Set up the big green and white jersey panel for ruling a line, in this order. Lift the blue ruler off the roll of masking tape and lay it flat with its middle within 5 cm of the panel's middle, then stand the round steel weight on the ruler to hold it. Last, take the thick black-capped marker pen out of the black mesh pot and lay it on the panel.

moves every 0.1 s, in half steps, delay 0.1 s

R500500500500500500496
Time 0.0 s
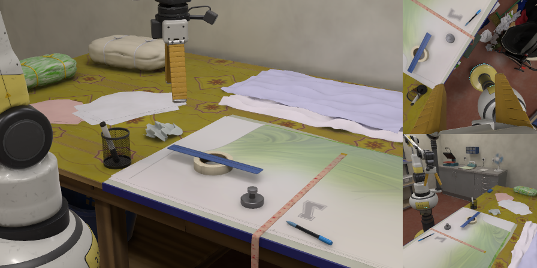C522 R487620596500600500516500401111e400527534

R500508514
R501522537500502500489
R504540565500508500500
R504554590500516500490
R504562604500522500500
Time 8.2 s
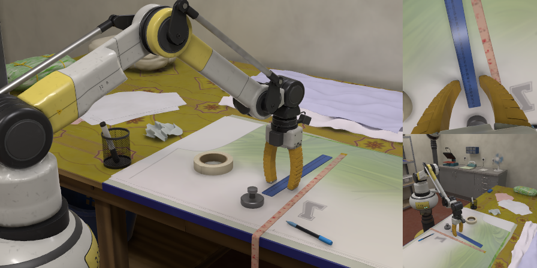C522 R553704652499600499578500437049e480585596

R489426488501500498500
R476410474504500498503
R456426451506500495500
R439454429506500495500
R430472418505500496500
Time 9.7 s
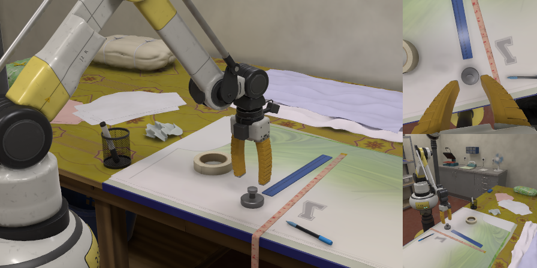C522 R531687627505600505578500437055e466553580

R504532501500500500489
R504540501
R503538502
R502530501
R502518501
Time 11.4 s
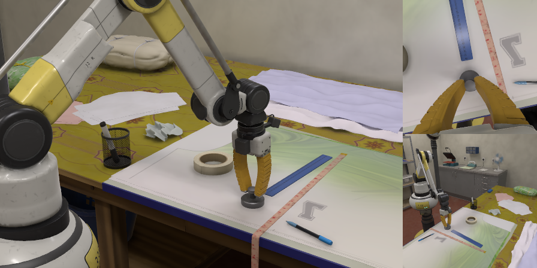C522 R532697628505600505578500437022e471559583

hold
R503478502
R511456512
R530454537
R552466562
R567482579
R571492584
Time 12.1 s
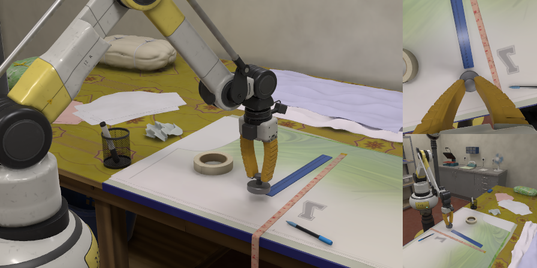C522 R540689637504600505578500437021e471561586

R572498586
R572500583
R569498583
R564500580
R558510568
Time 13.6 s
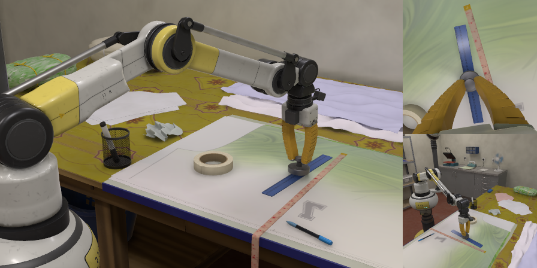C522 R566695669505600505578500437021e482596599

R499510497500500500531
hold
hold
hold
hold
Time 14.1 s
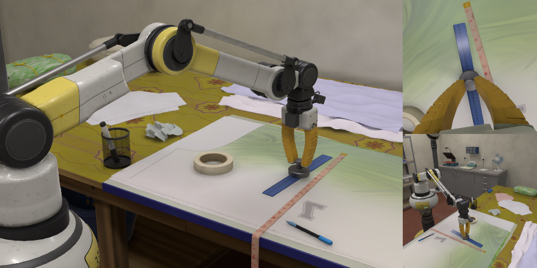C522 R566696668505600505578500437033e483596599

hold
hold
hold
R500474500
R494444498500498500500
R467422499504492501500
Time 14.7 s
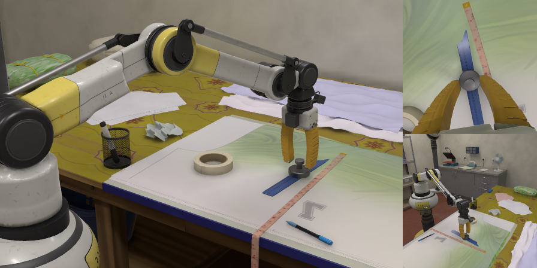C522 R566691668505600505578500437049e482593599

R438418502510482500500
R413438504516470498500
R398462508520460499500
R394480510523454499500
R397482509524452500500
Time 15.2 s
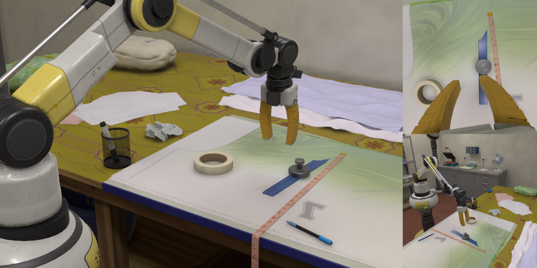C522 R546677669503598519591505458049e469565592

R395482508523452501500
R394482510523450501500
R397482509523450501500
R397480509524452500500
R397480509524452500500
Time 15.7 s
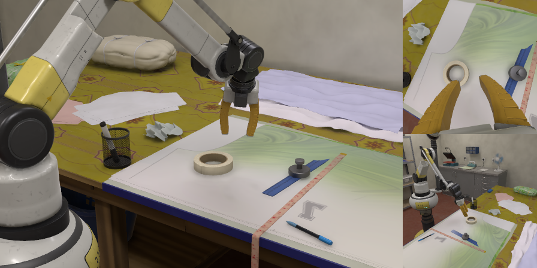C522 R518672671492592539600507503049e459552586

R394482510526450501500
R397482509525450502500
R395482508523450501500
R397482509523452501500
R395482508524452500500
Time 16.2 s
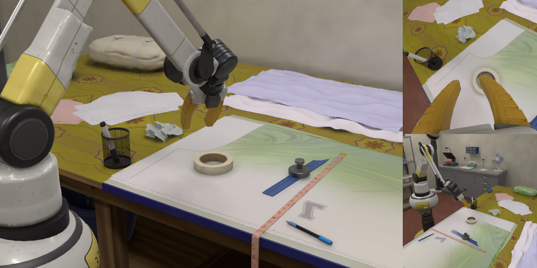C522 R488667674471581551587499550049e452546584

R395480508526450501500
R395480508524450500500
R397482509523452501500
R391484511523452501500
R389496517522458500500
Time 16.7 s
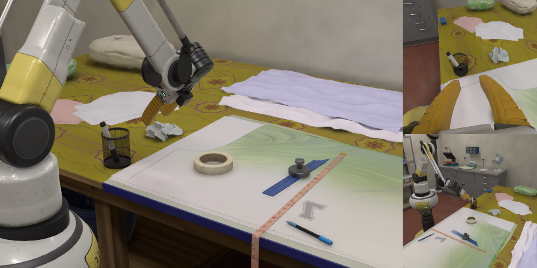C522 R462662676452571551561485578049e447544586

R391510525516466501500
R409522530509480501500
R434530530504492501500
R461528522502498501500
R480520515
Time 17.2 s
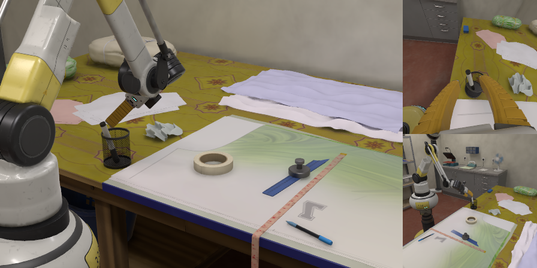C522 R439666682443567548544476586049e443548594

R492510509
hold
hold
hold
hold
R491512506502498501495
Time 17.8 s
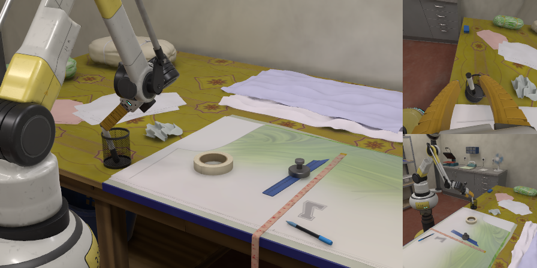C522 R437668683442566547544477587049e443549596

R481524514503498502489
R475530519502498504500
R473528518
R480522515502498501500
R488514511
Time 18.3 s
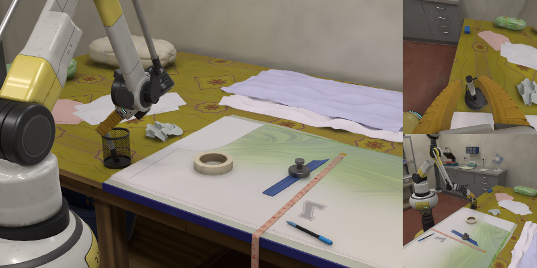C522 R431675687440564548543476587038e443555602

R495506504
hold
hold
R500500500500500500462
hold
hold
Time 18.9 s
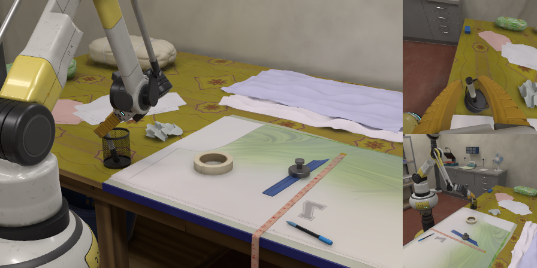C522 R431676688440564548543476587038e443555603

hold
hold
hold
hold
hold
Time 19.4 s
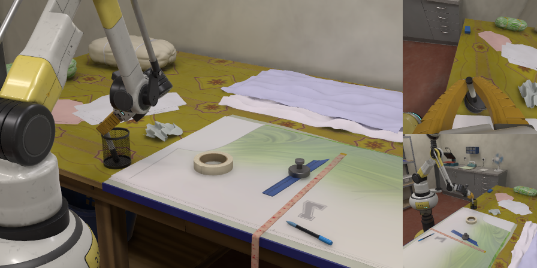C522 R431675688440564548543476587013e443555603

R497476498
R493444495
R488408492
R490386490
R499380487499502497500
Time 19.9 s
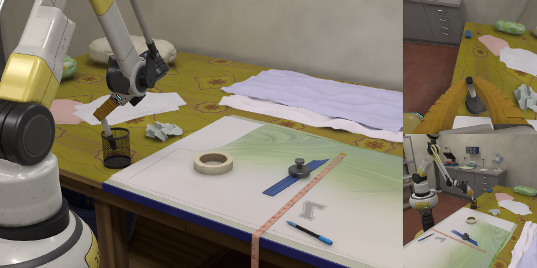C522 R429658687440565547543476587013e436544591

R515386481496502492500
R548426472486506481500
R579474469475508469500
R594510469469510460500
R588530470468510454500
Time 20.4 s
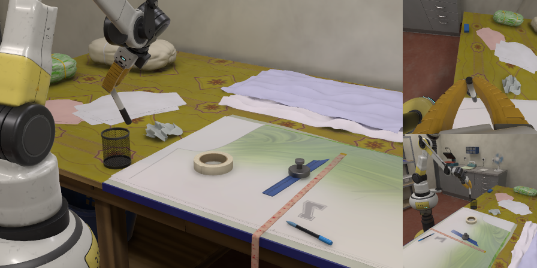C522 R443643680457582538542481589013e429534575

R582548471467510453500
R573558475467510453500
R565570479465510452500
R555576479465510452500
R553582483465510452500
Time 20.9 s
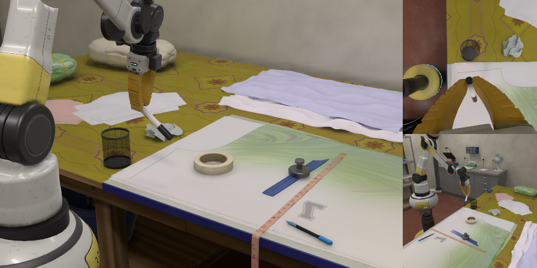C522 R461659673497599512544490589013e429537583

R550584483465510452500
R548582482465508452500
R546584483464510454500
R542588485467510456500
R537592489469508460500
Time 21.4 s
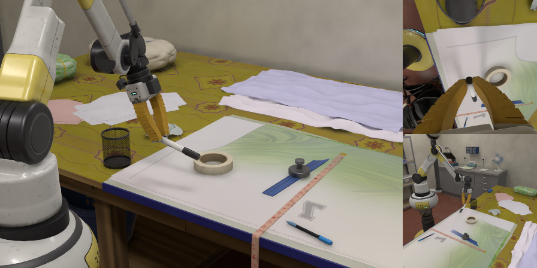C522 R474681668537591481549498587013e430553606

R526586491479506471500
R513578495489504485500
R505556496
R501532498
R500516500
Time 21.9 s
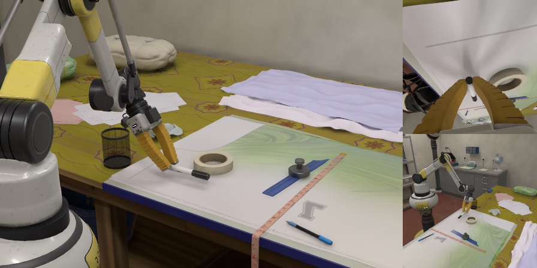C522 R477698667548583471551500586013e430569619

R500506500500500500500
hold
hold
R500508500
R500516500
R500518500
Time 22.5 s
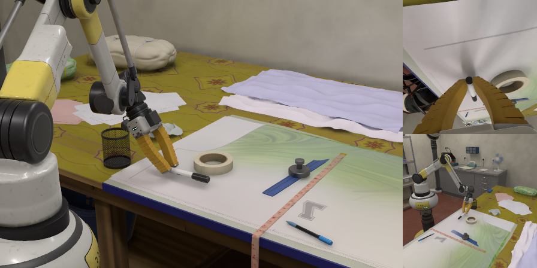C522 R477700667548583471551500586013e431571620

R500512500
R500506500
hold
hold
hold
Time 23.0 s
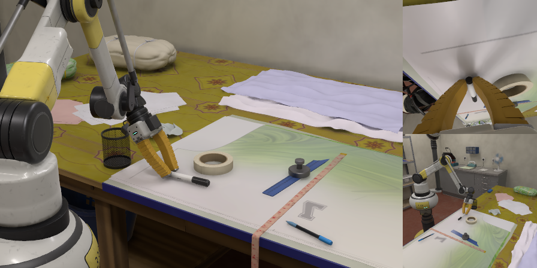C522 R477702667548583471551500586013e431573621

R500500500500500500533
hold
hold
hold
hold
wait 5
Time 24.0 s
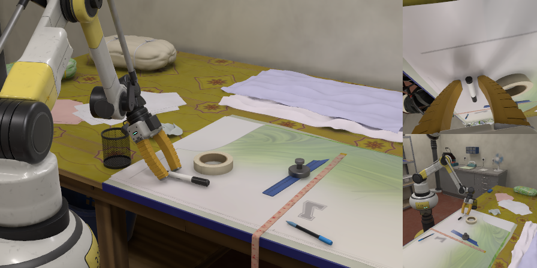C522 R477702667548583471551500586043e431573621

R499496502
R491472506
R480442511500500500516
R474406514
R475386515500500500527
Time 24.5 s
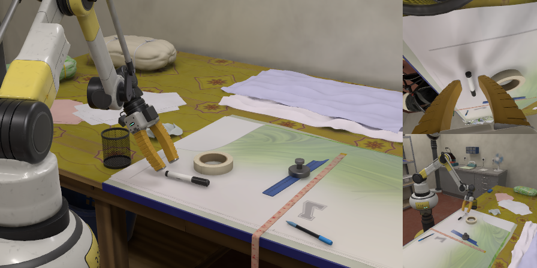C522 R474690669548583471551500586043e428565616

R482392509
R488410507
R494440505
R496464502
R497486501
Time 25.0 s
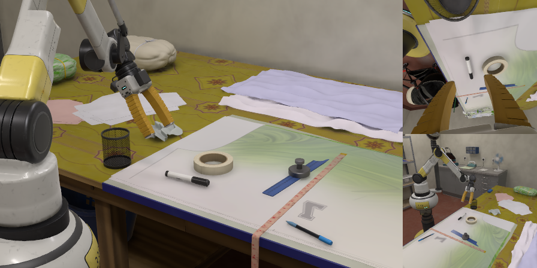C522 R471670671548583471552500586070e424553607

R500496500
hold
hold
hold
hold
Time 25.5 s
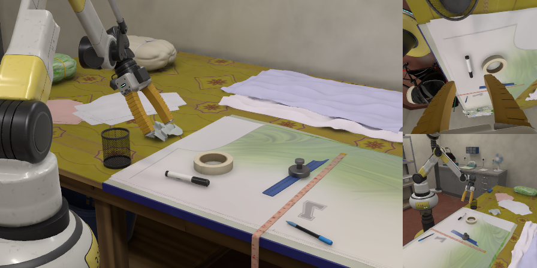C522 R471670671548583471551500586070e424553607

hold
hold
hold
hold
hold
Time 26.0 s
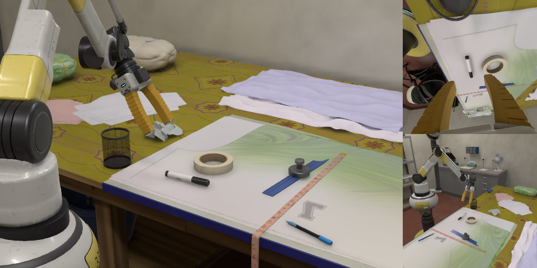C522 R471670671548583471551500586070e424553607

done
